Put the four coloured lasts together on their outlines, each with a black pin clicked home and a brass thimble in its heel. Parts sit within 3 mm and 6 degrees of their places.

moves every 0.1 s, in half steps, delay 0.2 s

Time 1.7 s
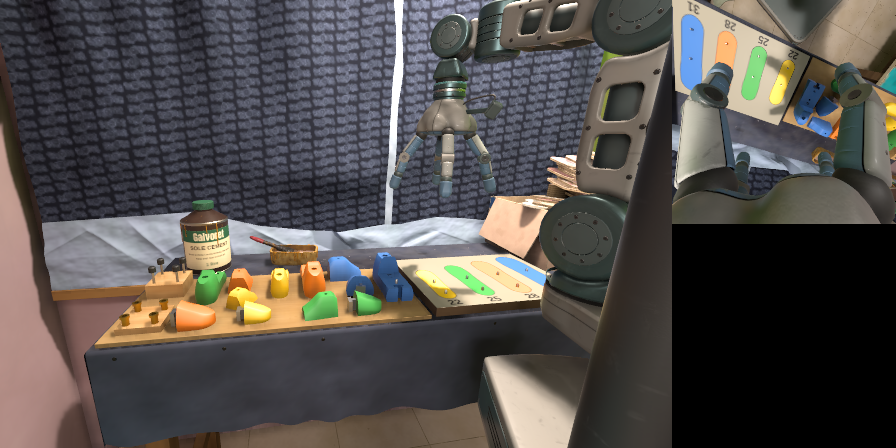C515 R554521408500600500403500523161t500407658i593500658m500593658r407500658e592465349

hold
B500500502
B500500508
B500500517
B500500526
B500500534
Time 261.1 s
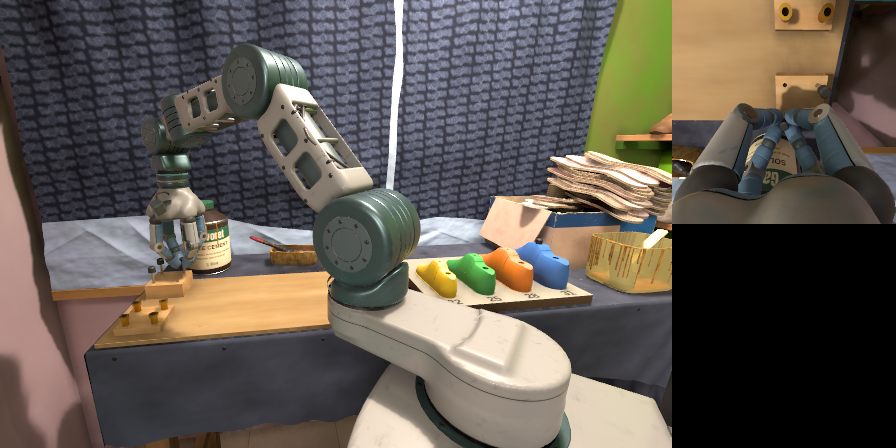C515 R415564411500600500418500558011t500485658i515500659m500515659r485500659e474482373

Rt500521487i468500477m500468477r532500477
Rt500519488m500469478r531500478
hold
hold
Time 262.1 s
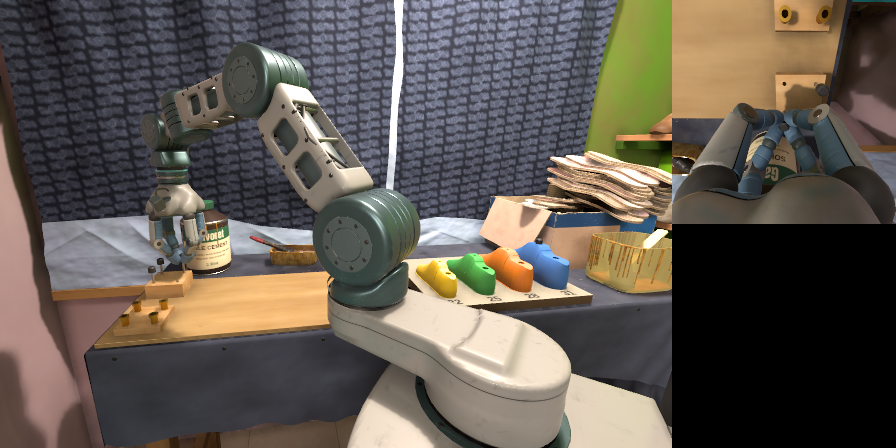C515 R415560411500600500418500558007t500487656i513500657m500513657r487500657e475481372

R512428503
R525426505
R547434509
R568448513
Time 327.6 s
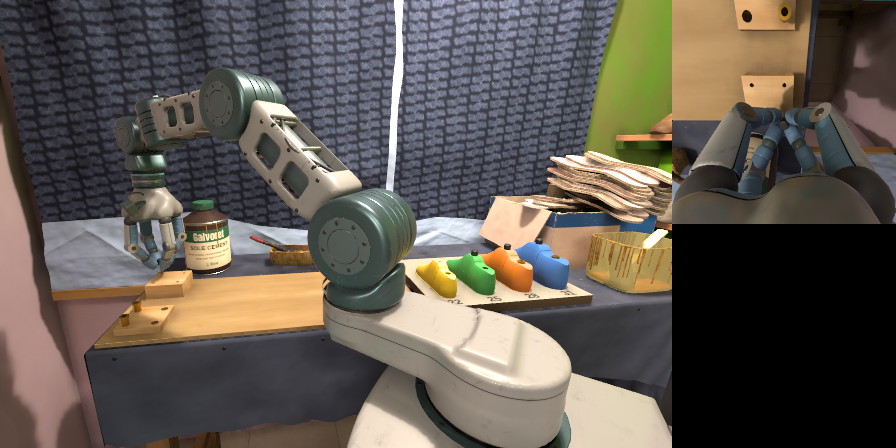C515 R404564409500600500419500558011t500484658i516500659m500514659r486500659e465489373

Rt500519487i469500479m500469478r531500478
Rt500520487i468500478m500468477r532500477
Rt500519488r532500478
hold
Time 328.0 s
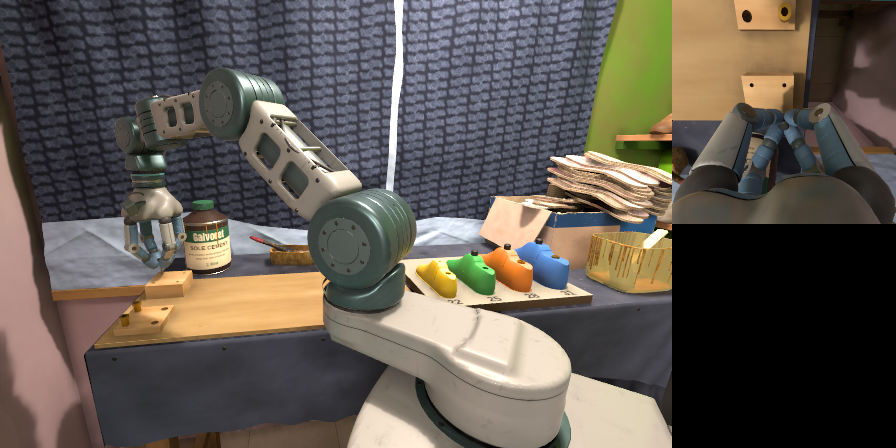C515 R404565409500600500419500558008t500486656i514500657m500512657r488500657e465490373

hold
R500494500
R500488500
R500478500
R500470500
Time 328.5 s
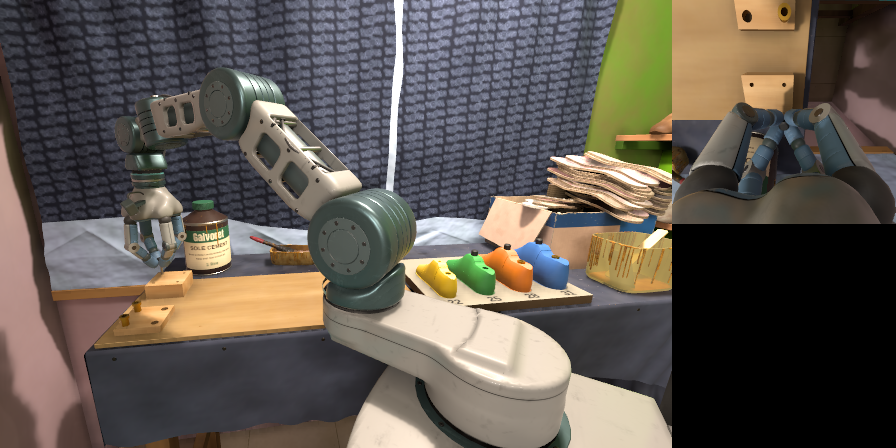C515 R403563409500600500419500558008t500486656i514500657m500512657r488500657e465489373

R500456500
R502448500
R506442499
R514446499
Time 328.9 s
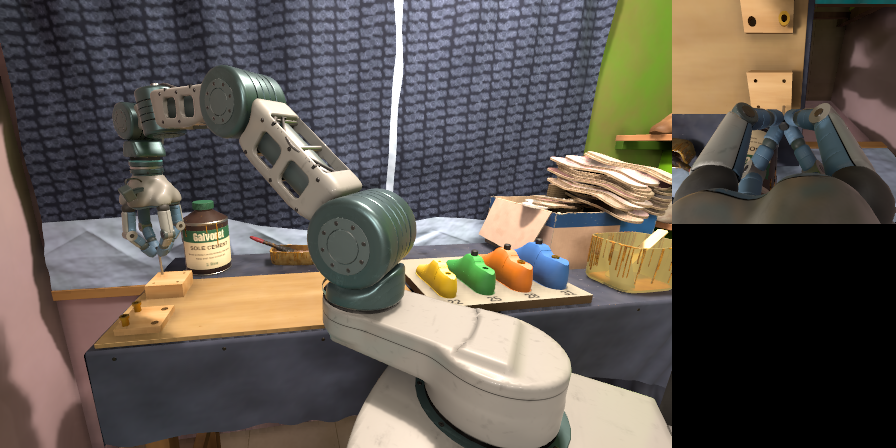C515 R404555409500600500419500558007t500486656i514500657m500512657r488500657e466489372

R532458499
R550470497
R566484495
R574494494502500500500
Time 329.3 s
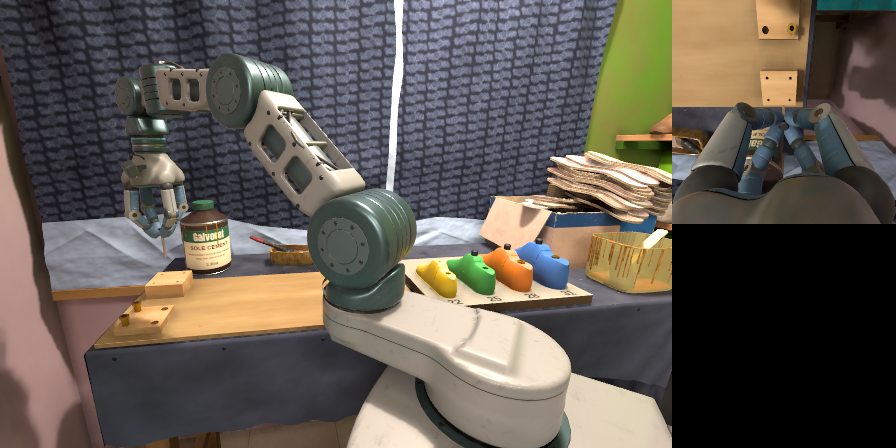C515 R411545408500600500419500558007t500486656i514500657m500512657r488500657e471483371

R568500495
R556498496
R536500498
R522500498
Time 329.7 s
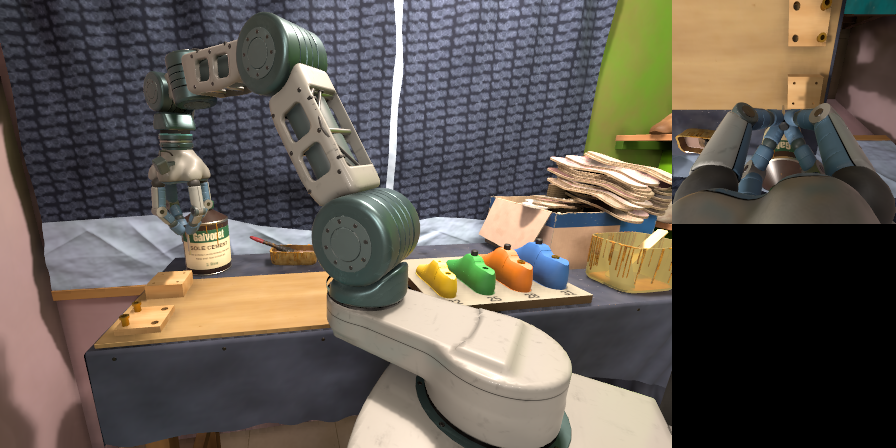C515 R423545407499600501419499558007t500486656i514500657m500512657r488500657e484474366

R510500499
hold
hold
hold
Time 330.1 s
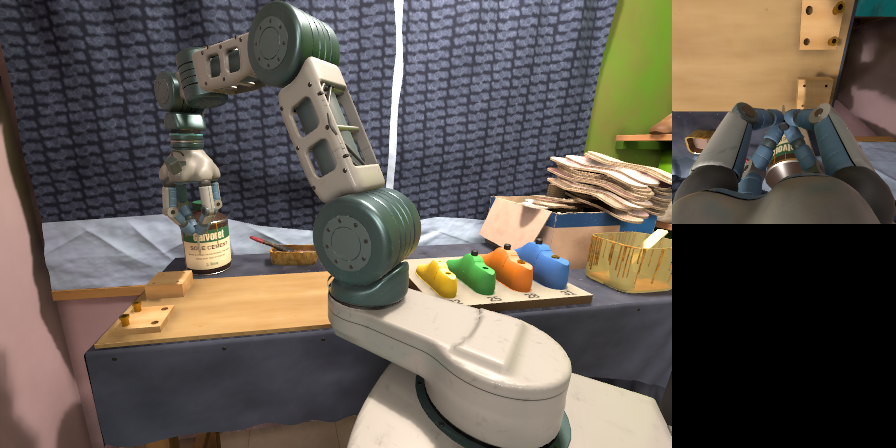C515 R426545407500600501419499558007t500486656i514500657m500512657r488500657e486473366

hold
R506498503
R519496512
R537494524e530492515
R558492536e544490521
R579488546e559488522
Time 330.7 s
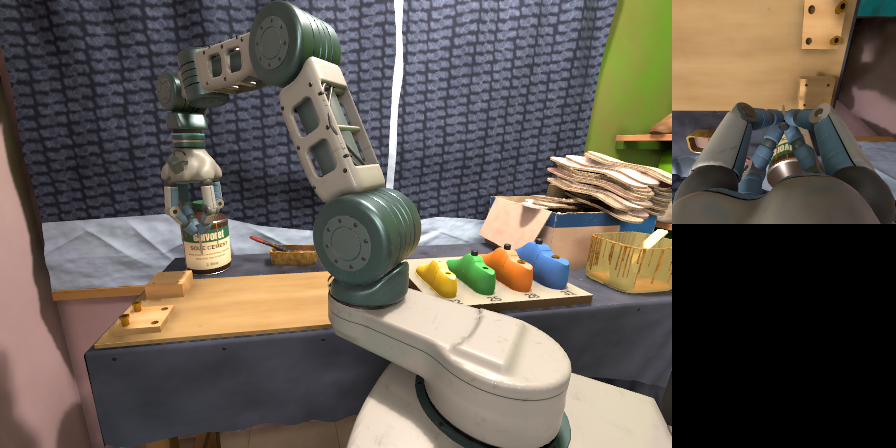C515 R429545409500600501419499558007t500486656i514500657m500512657r488500657e489472367

R600486550t500518490i469501478m500468477r531501479e572486519
R618486552e584482517
R636486552e596482512
R651488544e605484505
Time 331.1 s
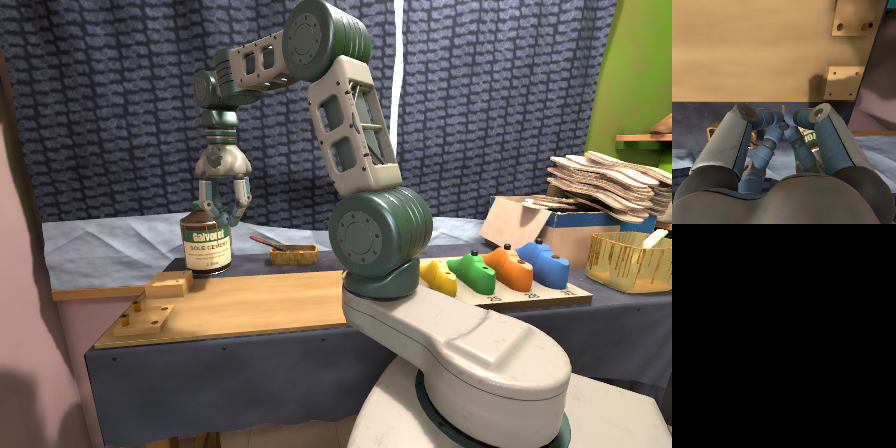C515 R450542420500600501419499558008t500486656i514500657m500512657r488500657e504469371

R665490535498500498500e612488494
R673492522e615490484
R676496510e618492472
R676500496e614496460
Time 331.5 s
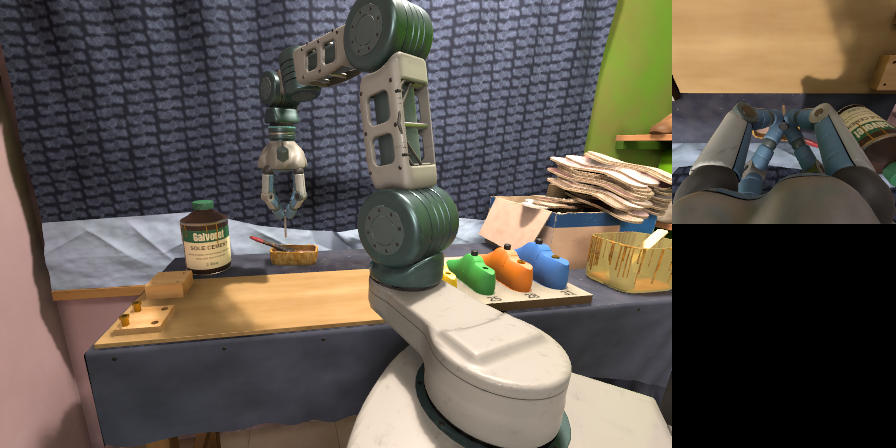C515 R479540427500600501418499558008t500486656i514500657m500512657r488500657e527466370

R671504480e607498449
R661506467i469501478r531501479e598502439
R650508458i469501478r531501479e590506434
R636512452i469501478r531501479e577508434
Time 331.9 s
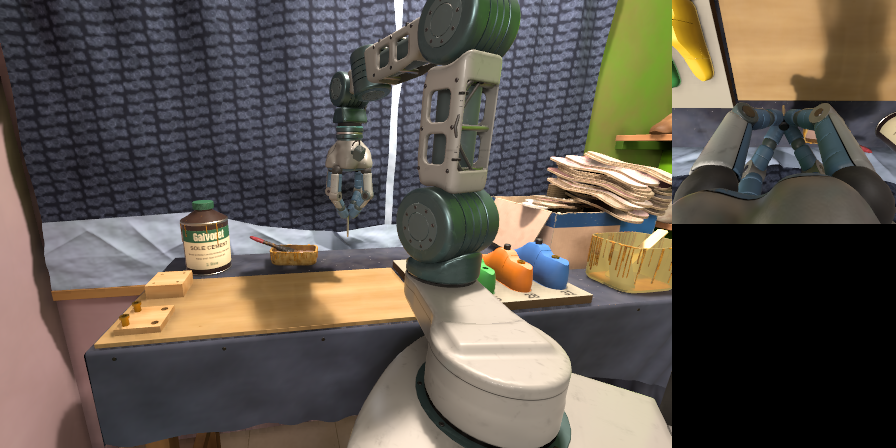C515 R516541425500600500418499558008t500486656i514500657m500512657r488500657e550465359

R619514449i469501478r531501479e564510435
R601514449i469501478r531501479e552510438
R581514451i469501478r531501479e541510445
R564512457i469501478r531501479e529508455
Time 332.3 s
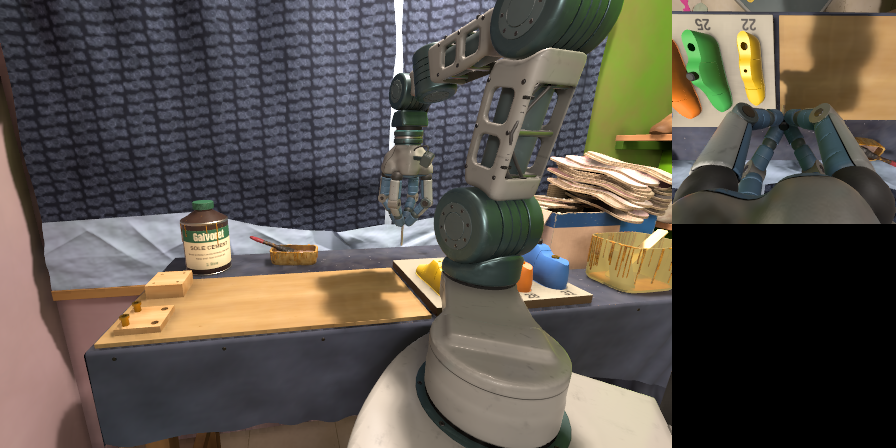C515 R546544413500600501418499558008t500486656i514500657m500512657r488500657e565467344

R545508467i469501478r531501479e521508466
R528506479i469501478r531501479e512506481
R513504491i469501478r531501479e505502491
R504500498i469501478r531501479e502500500
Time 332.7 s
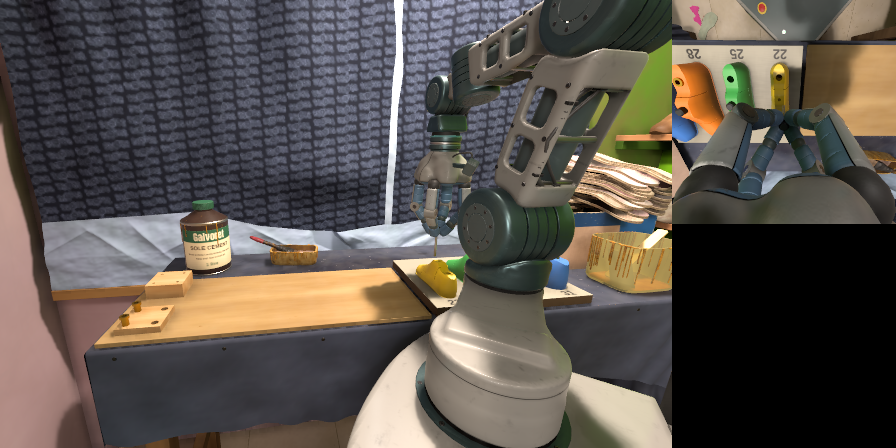C515 R556546406500600500418500558008t500486656i514500657m500512657r488500657e570469336

Ri469501478r531501479
Ri469501478r531502479
Ri469502478r531502479
Ri469502478r531502479
R500502500498500502500i469502478r531502479
R500506502498500504500i469502478r531502479
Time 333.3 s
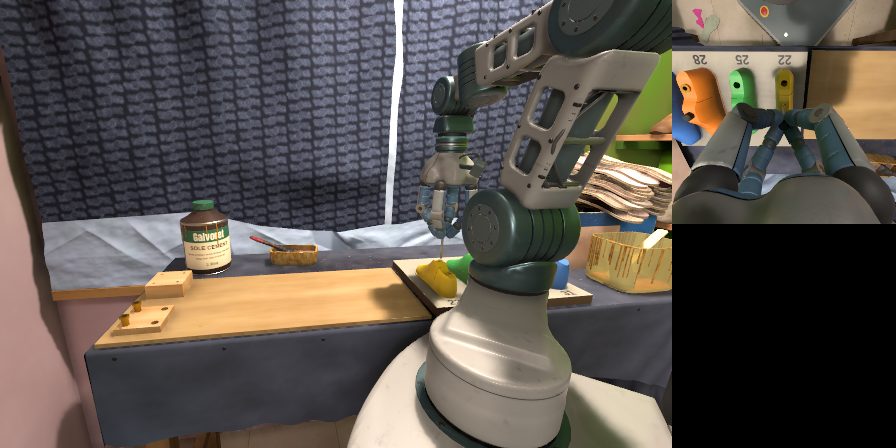C515 R557546406500600500419500558008t500486656i514500657m500512657r488500657e570469336

R500508502i469502478r531502479
R500510500i469502478r531502479
R500512500i469502478r531502479
R500512500i469502478r531502479
